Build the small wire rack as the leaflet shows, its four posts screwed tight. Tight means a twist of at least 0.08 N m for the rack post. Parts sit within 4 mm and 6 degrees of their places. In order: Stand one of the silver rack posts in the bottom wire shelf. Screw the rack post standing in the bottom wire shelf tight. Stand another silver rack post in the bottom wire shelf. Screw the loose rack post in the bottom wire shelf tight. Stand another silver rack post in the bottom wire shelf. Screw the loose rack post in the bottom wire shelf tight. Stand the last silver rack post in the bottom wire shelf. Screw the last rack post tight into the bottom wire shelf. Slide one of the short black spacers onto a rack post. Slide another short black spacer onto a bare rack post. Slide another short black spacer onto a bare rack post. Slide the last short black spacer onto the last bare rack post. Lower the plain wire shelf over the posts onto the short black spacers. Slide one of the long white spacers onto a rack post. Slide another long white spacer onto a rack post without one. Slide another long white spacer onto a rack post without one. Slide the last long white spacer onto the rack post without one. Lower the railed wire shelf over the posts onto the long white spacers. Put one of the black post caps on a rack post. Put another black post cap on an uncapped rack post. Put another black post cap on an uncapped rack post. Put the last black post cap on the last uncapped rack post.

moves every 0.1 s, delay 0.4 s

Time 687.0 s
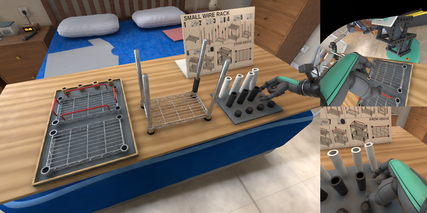C547 R603611366447583514525500597024t515520625i515574626m506544574r490540566l479539559e592579258 L396545318501600501411500546027t515483625i515423625m506456574r490460566l479461559e373521253 E506539

hold
Rt500503500i500497500
Rt500505500i500494500
Rt500505500
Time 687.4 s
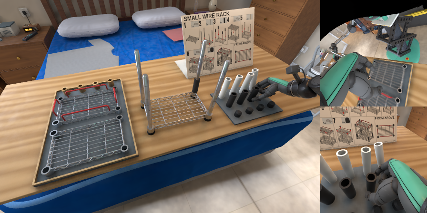C547 R597613368447583514525500597024t515520625i515574626m506544574r490540566l479539559e590580258 L396546318501600501411500546027t515483625i515423625m506456574r490460566l479461559e373521254 E506539

Rt500505500i500494500
Rt500505500i500494500
Rt500505500i500494500
R500499500t500505500i500494500
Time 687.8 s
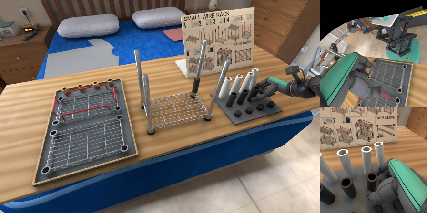C547 R597613368447583514525500597019t515523625i516570626m506544574r490540566l479539559e590580258 L396546318501600501411500546027t515483625i515423625m506456574r490460566l479461559e373521254 E506539

Rt500503499i500496499
Rt500506498i500493498m500500497r500500497l500500498
Rl501500497
Rt500509498i501491498m500500497r500500497
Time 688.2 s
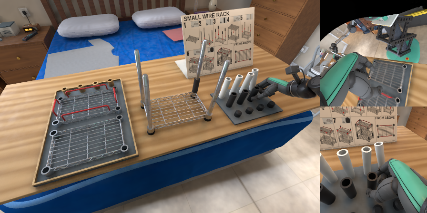C547 R597613368447583514525500597011t515528625i516565626m506544574r490540566l479539559e590580258 L396545318501600501411500546027t515483625i515423625m506456574r490460566l479461559e373521254 E506539

Rt501509498m500500497r500500497l501501497
Rm500500497r500500497
Rm500500497r500500497l500500498
Rm500500497l500501498
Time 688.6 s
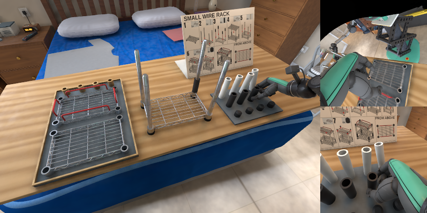C547 R597613368447583514525500597011t515528624i515563626m506544572r490540563l479539557e590580258 L396546318501600501411500546027t515483625i515423625m506456574r490460566l479461559e373521253 E506539

R500498500m500500497r500501498
R500489500m500500497
R500477500
R495463497r500501499l500500499
R490454493
